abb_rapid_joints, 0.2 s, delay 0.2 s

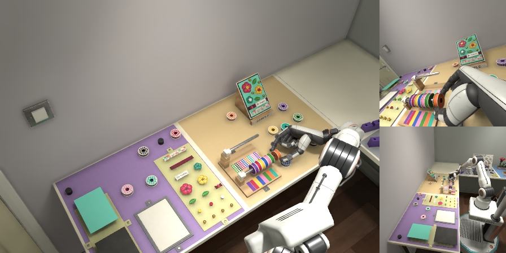R joints 59 42 89 19 113 -103, 473 -270 862, -11 86 -50, 99 13 0, 25, tips 21 35 176, 22 97 178, 9 64 89, -14 61 79, -31 60 72. Torso joints 384. Base. Camera -205 461 2147, 58 -27 -77, -43 -90 0
MoveAbsJ [59.1,41.6,88.7,19.0,113.0,-102.7], vmax, fine, tool0;
g_MoveTo 24.5;
Set_thumb [21.3,34.6,176.0];
Set_index [21.8,96.7,177.9];
Set_middle [9.3,64.0,88.9];
Set_ring [-14.0,61.3,79.4];
Set_little [-31.3,59.8,72.2];
Set_torso [383.7];
Set_base [0.0,0.0,0.0];

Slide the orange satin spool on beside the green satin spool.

MoveAbsJ [58.8,41.0,89.8,19.0,112.7,-103.0], vmax, fine, tool0;
g_MoveTo 9.2;
Set_thumb [22.7,44.5,174.0];
Set_index [22.8,88.2,176.2];
Set_middle [9.3,64.0,88.8];
Set_ring [-14.2,61.7,79.0];
Set_little [-30.8,59.7,72.2];
Set_base [0.0,-0.1,0.0];
